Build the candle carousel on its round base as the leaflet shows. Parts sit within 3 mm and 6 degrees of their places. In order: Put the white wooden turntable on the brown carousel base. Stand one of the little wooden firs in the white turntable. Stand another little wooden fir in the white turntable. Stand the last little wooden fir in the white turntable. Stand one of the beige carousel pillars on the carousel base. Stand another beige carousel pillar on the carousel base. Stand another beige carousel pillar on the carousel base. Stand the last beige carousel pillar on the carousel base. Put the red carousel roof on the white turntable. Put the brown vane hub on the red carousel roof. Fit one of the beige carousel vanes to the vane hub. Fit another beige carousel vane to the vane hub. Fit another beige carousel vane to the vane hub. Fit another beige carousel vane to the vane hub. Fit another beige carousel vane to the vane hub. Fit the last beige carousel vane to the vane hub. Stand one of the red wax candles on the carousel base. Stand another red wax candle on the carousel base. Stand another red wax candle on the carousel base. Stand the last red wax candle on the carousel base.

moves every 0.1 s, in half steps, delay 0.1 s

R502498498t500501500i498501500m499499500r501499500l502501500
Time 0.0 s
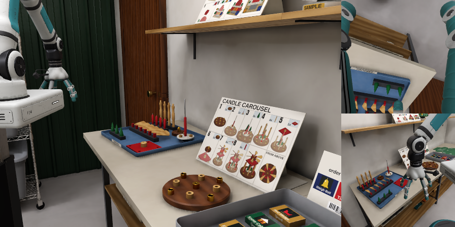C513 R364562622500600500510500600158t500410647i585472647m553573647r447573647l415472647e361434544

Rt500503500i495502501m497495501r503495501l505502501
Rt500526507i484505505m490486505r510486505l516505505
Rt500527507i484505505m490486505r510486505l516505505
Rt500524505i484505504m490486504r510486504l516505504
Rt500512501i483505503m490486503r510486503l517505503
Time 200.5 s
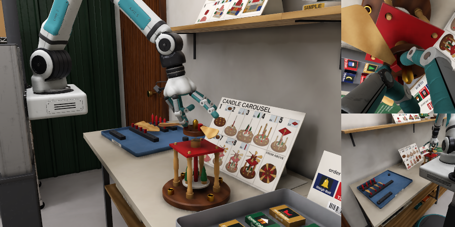C513 R512563497520598494598480491158t500527597i518495646m569594630r431595629l481494646e426438530

Rt500500499
hold
hold
hold
R498472500t500501503
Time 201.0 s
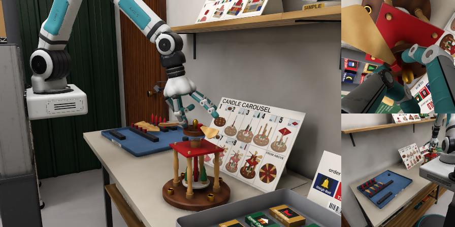C513 R512563497520598494598480491158t500527596i521493646m569594630r431595629l479494647e426438530

R497448504500498500500t500501504
R489446526496484503500
R481464553493466507500t500500499
R475494584489448510500t500500499
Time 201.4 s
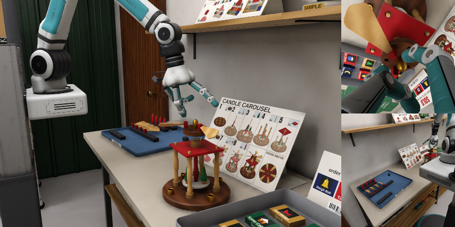C513 R510554503518598494598482504158t500528600i521493646m569594630r431595629l479494647e419435534

R469520603487436512500
R466530609487430512500t500500501
R466530609490430513500
R466532609492430513500t500500501
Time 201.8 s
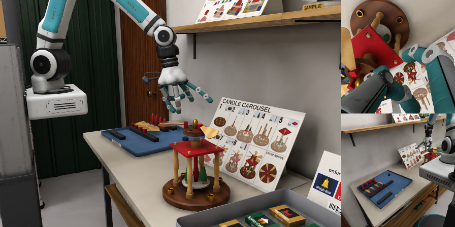C513 R503559526512599492584494553158t500528599i521493646m569594630r431595629l479494647e417433541

R466532609494430513500
R466532609494430513500t500500499
R466530609494430515500
R466530609496430515500
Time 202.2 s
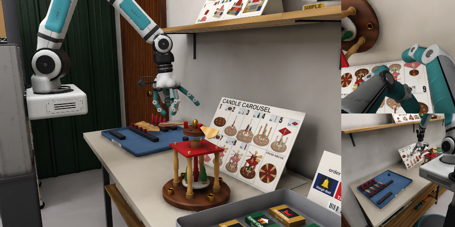C513 R496567551506599491545505589158t500528599i521493646m569594630r431595629l479494647e419434548

R466532609498430514500t500500501
R466532607498430514500
R468532607498430514500
R468530609500430514500
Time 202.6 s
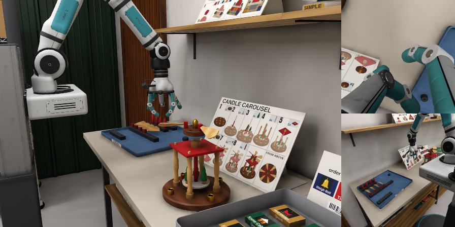C513 R489574575500599489491511599158t500528600i521493646m569594630r431595629l479494647e424437558

R466530609502430516500t500500499
R466530609504430516500
R468532607504430516500
R468532607504430516500t500500501
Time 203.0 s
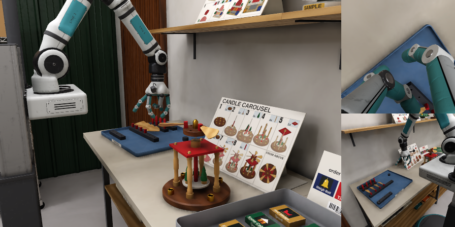C513 R481581599494599488440506580158t500528599i521493646m569594630r431595629l479494647e428442571

R468532607506430515500
R468530607506430515500
R468530607508430517500
R468530607508432517500t500500499
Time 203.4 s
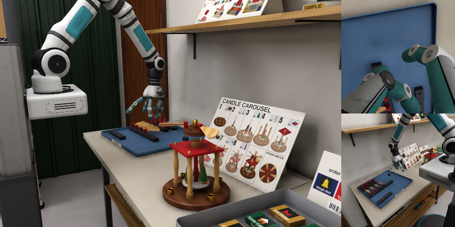C513 R474588624489599487408494538158t500528600i521493646m569594630r431595629l479494647e431451585

R468532607510432517500
R468532607512430517500
R468530607512430517500
R466530607513432518500t500500501
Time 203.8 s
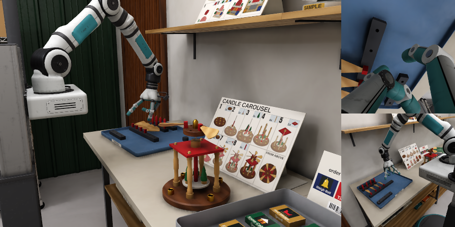C513 R467596648483598486403481485158t500528599i521493646m569594630r431595629l479494647e432463600

R467534601512436517500
R478548574512452513500
R486558544509470507500t500500499
R496540517504486503500
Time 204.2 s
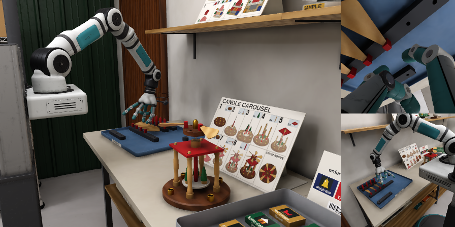C513 R462606666479597485418474449158t500528600i521493646m569594630r431595629l479494647e433477611

hold
R499498496
Rt500500501
hold
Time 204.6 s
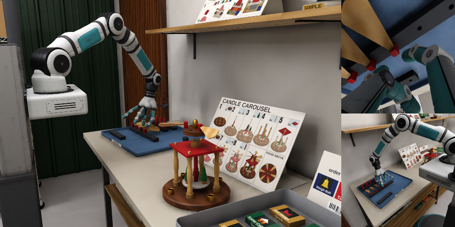C513 R461608666478597486419474448158t500528599i521493646m569594630r431595629l479494647e433479612

hold
R499496496t500500499
R501496494
hold
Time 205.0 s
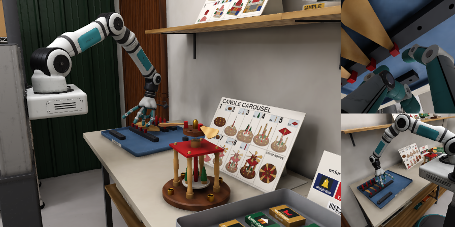C513 R462608666478597486419474448158t500528599i521493646m569594630r431595629l479494647e433479612

Rt500500501
hold
hold
R498516498t500499499
R498532500t500499500
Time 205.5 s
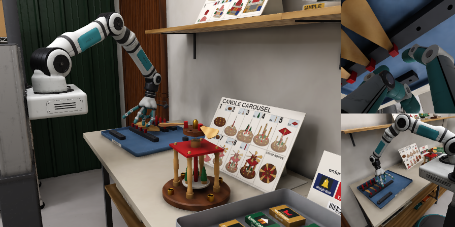C513 R462609666478597486419474448158t500528600i521493646m569594630r431595629l479494647e433480612

R500534498t500499500
R500524498t500499499
R499512496t500500498
hold
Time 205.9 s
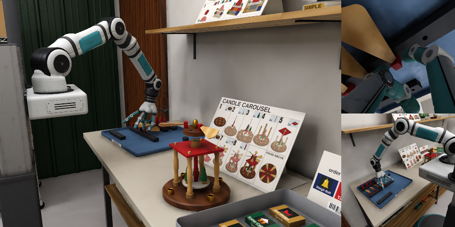C513 R462615666478597486419474448158t500527598i521493646m569594630r431595629l479494647e434484613

Rt500501500
hold
Rt500499499i496501500l504501500
Rt500499499
Rt500499499
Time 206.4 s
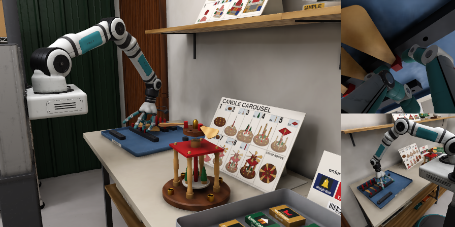C513 R462615666478597486419474448158t500527597i519494647m569594630r431595629l481494647e434484613

Ri496501500l504501500
Ri496501500l505501499
Rt500501501i496501500l505502499
Ri495502499l506502498
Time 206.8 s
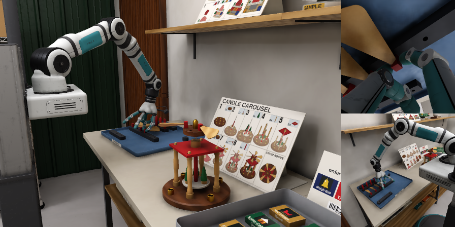C513 R462615666478597486419474448158t500527597i515495647m569594630r431595629l486495646e434484613

Rt500500499i494502498l506502498
Ri493502497l506502497
Ri493502496l507502496
Rl507501496
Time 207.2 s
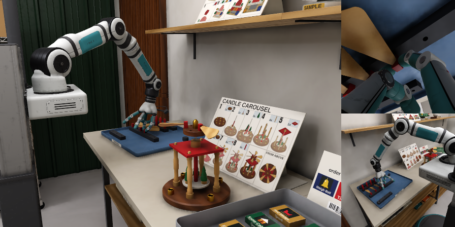C513 R462615666478597486419474448158t500527596i513497646m569594630r431595629l488497646e434484613

Rt500500501
Rt500501502
R498494498
R499474496500502500500
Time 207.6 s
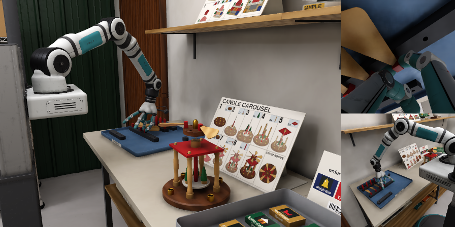C513 R462615666478597486419474448158t500528598i513497646m569594630r431595629l489497646e434484613

R501452490500506498500
R510444466495526495500
R518448441489548491500
R524458424486560488500
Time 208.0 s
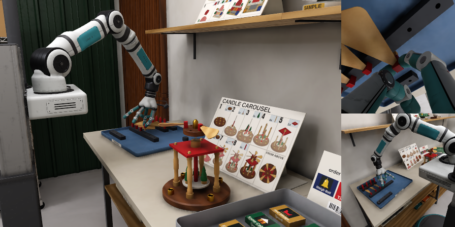C513 R464605659479597486409476466158t500528598i513497646m569594630r431595629l489498646e434473608

R525466418486564486500
R525470416486566486500
R525470416486568486500
R525470416488568485500
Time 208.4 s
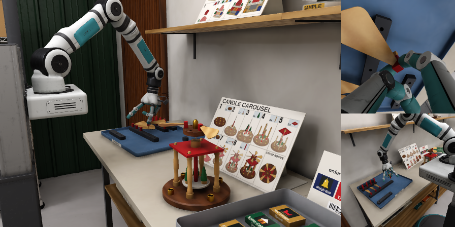C513 R470598642483598486403485517158t500528598i513497646m569594630r431595629l489498646e435462598

R527470416488568485500
R527470416488568485500
R525470416488568487500
R525468418490568485500
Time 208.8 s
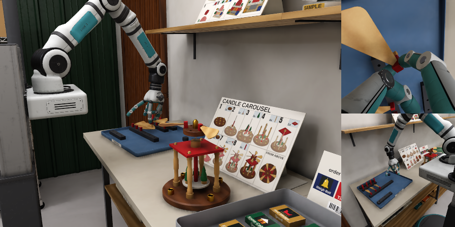C513 R476592623486598486423498564158t500528598i513497646m569594630r431595629l489498646e435454587

R525470418490566485500
R525470416490566485500
R527470416490568485500
R525470418492568487500
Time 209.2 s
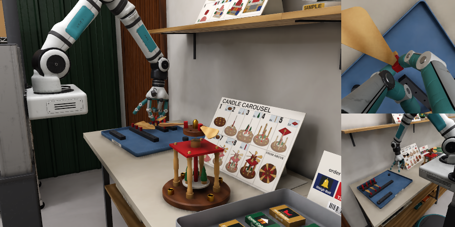C513 R482585605490598486466510593158t500528598i513497646m569594630r431595629l489498646e433447576

R525470418492568487500
R525470416494568485500
R525470416494568485500
R525470416494568485500
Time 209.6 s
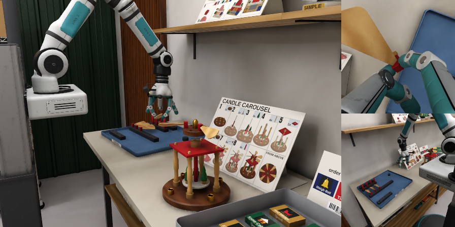C513 R488579588493599486518515597158t500528598i513497646m569594630r431595629l489498646e431442566

R525470416494568487500
R527470418496568486500
R527472418496568484500
R525472416496568484500
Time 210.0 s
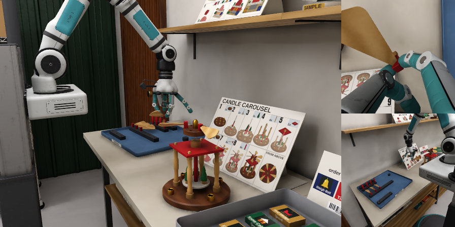C513 R494573570496599486566513574158t500528598i513497646m569594630r431595629l489498646e428438557

R525470416496568486500
R525470418498568486500
R527470418498568484500
R525470416498568484500
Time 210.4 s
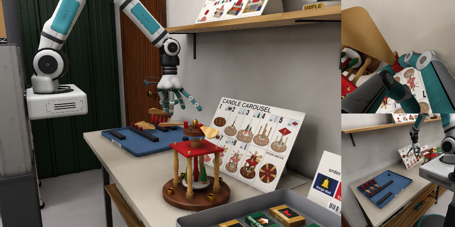C513 R500567551500599486595505530158t500528598i513497646m569594630r431595629l489498646e425436550

R525470416500568486500
R525470418500568486500
R525470418500568484500
R523472418500568484500
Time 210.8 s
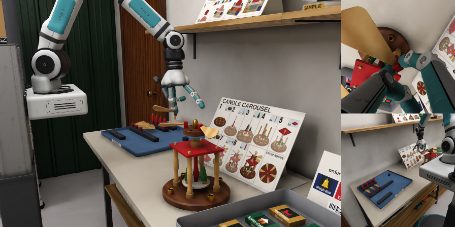C513 R506561533503599485597494479158t500528598i513497646m569594630r431595629l489498646e424436544

R523470418502568486500
R525470418504568485500
R525472416504568485500
R525474418502568486500
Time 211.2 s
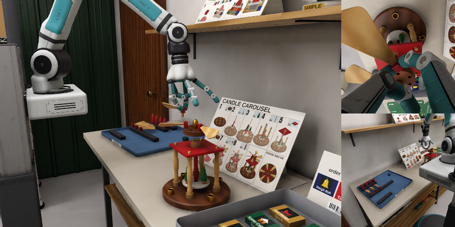C513 R512554515506599486572485432158t500528598i513497646m569594630r431595629l489498646e424436539

R524478422502564486500
R517508443502548488500
R508536467501528492500
R502530486499512496500
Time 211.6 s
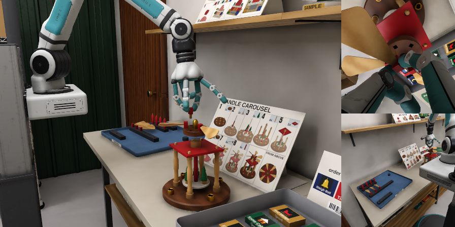C513 R516556502509598485542482411158t500528598i513497646m569594630r431595629l489498645e428438534

hold
hold
hold
R498498500
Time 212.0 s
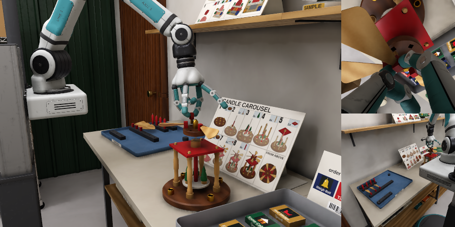C513 R516557502509598484540482410158t500528598i513497646m569594630r431595629l489498645e429439534

hold
hold
R496498503
hold
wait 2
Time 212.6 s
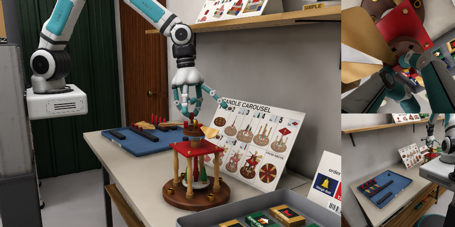C513 R516557502509598484540482410158t500528598i513497646m569594630r431595629l489498645e429439534

R496504501500500498500
R494506501499498496500
R494506501499498496500
R496506501
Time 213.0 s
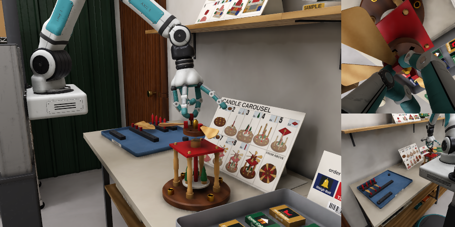C513 R516559503511598484541481411158t500528598i513497646m569594630r431595629l489498645e428438534

R498508500
R498508500
R498506500
hold
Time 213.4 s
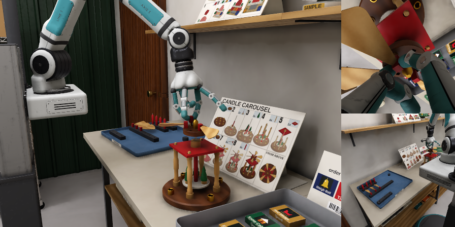C513 R516561503512598484541480411158t500528598i513497646m569594630r431595629l489498645e429439534

hold
hold
R498502498
R498508500
R498510500
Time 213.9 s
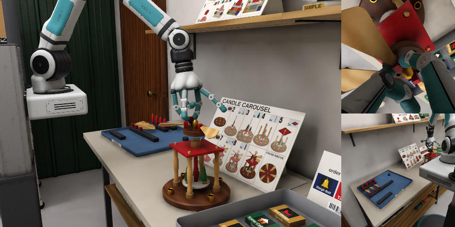C513 R516562503512598484541480411158t500528598i513497646m569594630r431595629l489498645e430439534

R498510500
R498506498
hold
hold
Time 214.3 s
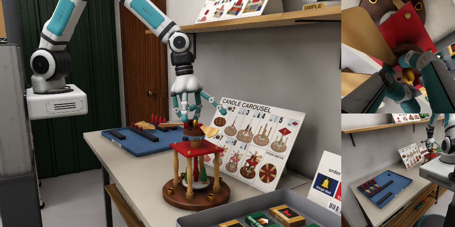C513 R516563503512598484541481411158t500528598i513497646m569594630r431595629l489498645e431440534

hold
R498498500i501499500l499499500
Rt500499499i503499500l497499500
Ri504499500l496499500
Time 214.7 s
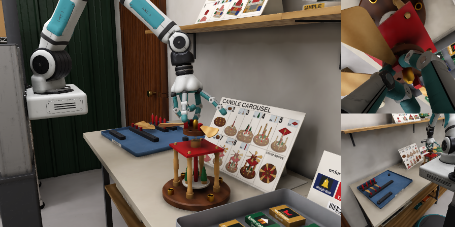C513 R516563503512598484541481411158t500528598i514497646m569594630r431595629l487497646e431440534

Rt500499499
Ri503499500l497499500
Ri503498500l497498500
Rt500501501i504498500l497498500
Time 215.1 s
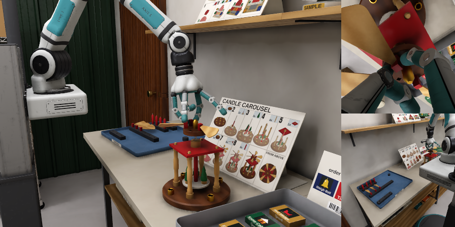C513 R516563503512598484541480411158t500527597i517495646m569594630r431595629l484496645e431440534

Ri504498501l496498501
Rt500500499l496498502
Rl497498501
hold
hold
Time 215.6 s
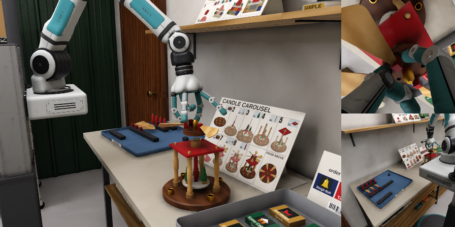C513 R516563503512598484541480411158t500527596i521494647m569594630r431595629l480493647e431440534

R498472500t500501503l499500500
R494448503500498500500t500501504
R483446522498486502500
R470462546497470506500
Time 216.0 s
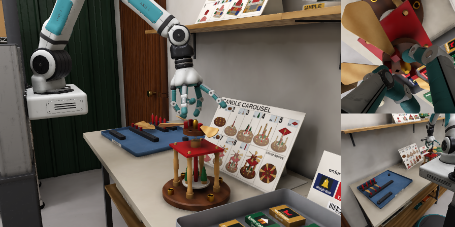C513 R515555505512598484545480413158t500528600i521494647m569594630r431595629l479493647e425437536

R458492574496450513500t500500499
R446520594494436515500t500500498
R441532603494432515500t500500499
R441534603496432517500
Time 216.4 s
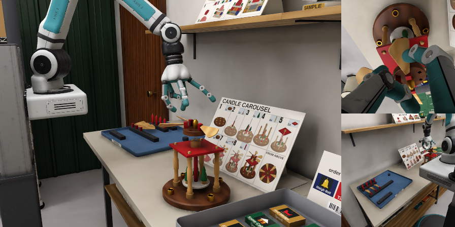C513 R504558524509598484579483442158t500528599i521494647m569594630r431595629l479493647e418433542

R441534601496432517500t500500502
R441532601496432517500t500500501
R441532601498432516500
R441534601500432516500t500500499
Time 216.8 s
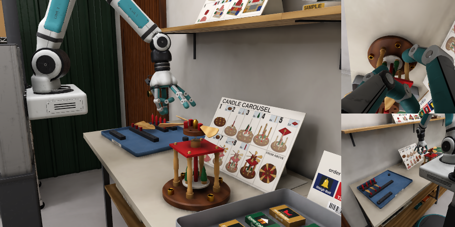C513 R491565546505599484599493490158t500528600i521494647m569594630r431595629l479493647e415432548

R441532601500432516500t500500499
R441532601500430516500
R441534601500430516500
R441534601502432516500t500500501
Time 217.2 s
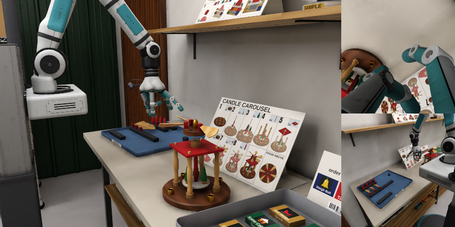C513 R478573569502599484590505542158t500528599i521494647m569594630r431595629l479493647e416433555

R443532601502432516500
R443532601502432516500
R443534602504432516500t500500499
R443534602504432516500
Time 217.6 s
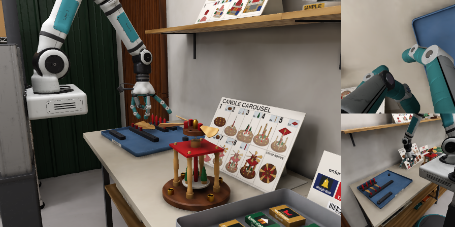C513 R465580592498599484556514582158t500528600i521494647m569594630r431595629l479493647e418436566

R443532601504432516500
R443532601506432515500t500500501
R441534601506432515500
R443534601506432515500
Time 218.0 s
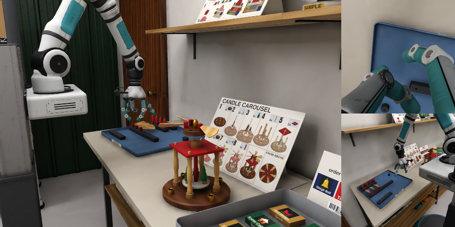C513 R453588614495599485505516599158t500528600i521494647m569594630r431595629l479493647e418441580

R443532602508432517500
R445532602508432517500t500500499
R454528595508432515500
R468524589510432515500
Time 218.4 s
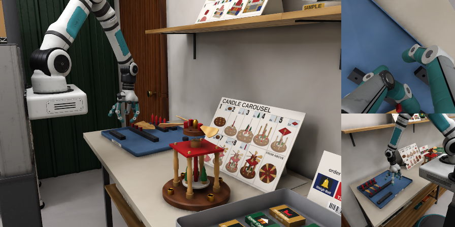C513 R441595636491598485453509588158t500528599i521494647m569594630r431595629l479493647e417449595

R485520581510432517500
R497516571510432517500t500500501
R509512563510432515500
R518508560510432515500
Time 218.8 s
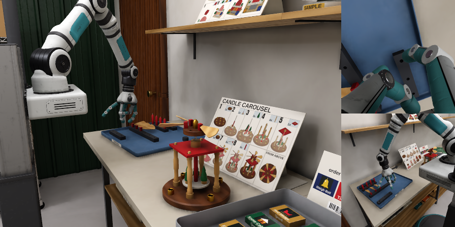C513 R439599653487598486415497553158t500528600i521494647m569594630r431595629l479493647e418458604

R526504555512430515500t500500499
R531504552512432515500
R535502550512432517500
R537502548514432516500t500500501
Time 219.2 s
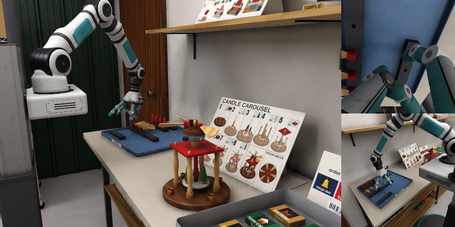C513 R446600665482597485402483503158t500528599i521494647m569594630r431595629l479493647e423467610

R537502548514432514500
R534506546514434514500
R527528537512446513500
R520546526509464509500t500500499
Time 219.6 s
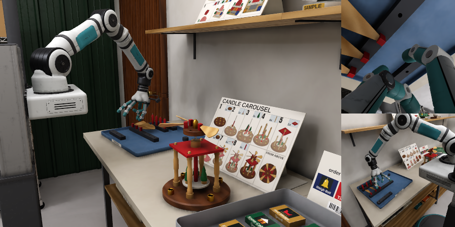C513 R453603675478597485414474456158t500528600i521494647m569594630r431595629l479493647e428479615

R510534511506482503500
R502510502504494499500
hold
Rt500500501
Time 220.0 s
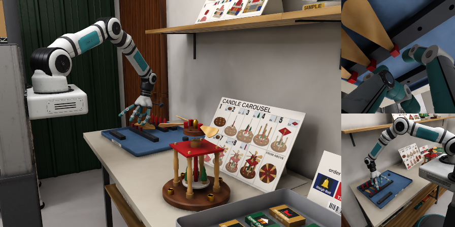C513 R455608677478597486419474448158t500528599i521494647m569594630r431595629l479493647e429483616

hold
hold
Rt500500499
R499496496
hold
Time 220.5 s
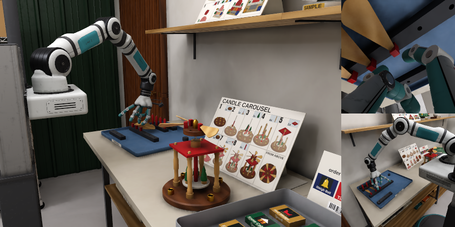C513 R455608677478597486419474448158t500528599i521494647m569594630r431595629l479493647e429483616

hold
Rt500500501
hold
R499508496t500499500
R499524496
